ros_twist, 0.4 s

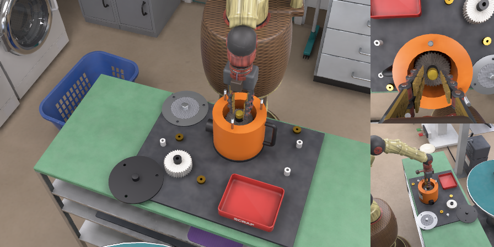R 543 -14 1042, -1 0 -100, -29 -96 0, 34. Base. Camera 1472 -16 2124, -62 -12 -78, -10 99 -7

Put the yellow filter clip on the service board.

twist: {linear: {x: -0.002, y: -0.002, z: -0.020}, angular: {x: 0.00, y: 0.00, z: 0.00}}
gripper: {position: 0.001}
cmd_vel: {linear: {x: 0.000, y: 0.000}, angular: {z: 0.000}}
